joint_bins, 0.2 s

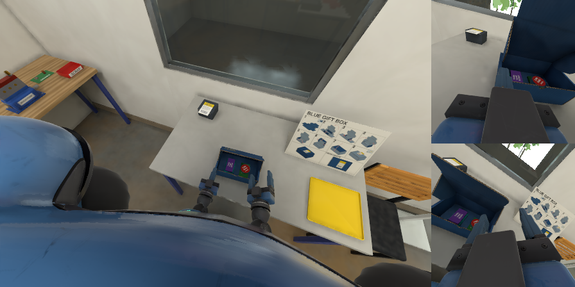R joints -51 -37 125 -73 -48 40, 374 -101 264, 97 7 -24, 21 -75 62, 70. L joints -46 -25 85 -108 -48 125, 396 116 114, 99 -1 -13, 0 -100 1, 0. Torso joints 795. Base. Head 17 59. Camera 95 20 925, 49 15 -86, 29 -96 0

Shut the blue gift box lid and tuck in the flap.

133 138 148 162 116 56 189 132 124 139 143 139 111 0 128 128 128 128 128 128
